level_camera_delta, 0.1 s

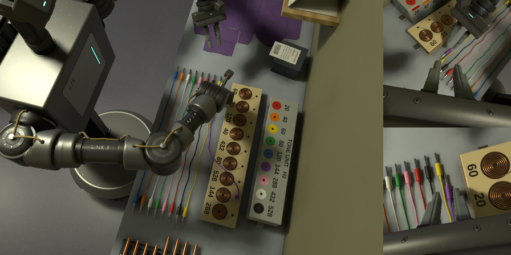R 113 1067 557, 14 85 50, 96 0 -27, 22. L 86 927 692, 24 74 -63, -94 0 -35, 22. Base. Camera 1138, 0 93 36, 100 0 0

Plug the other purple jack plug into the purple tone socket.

R504527504515501495500 L500500499500500500500 B500500500
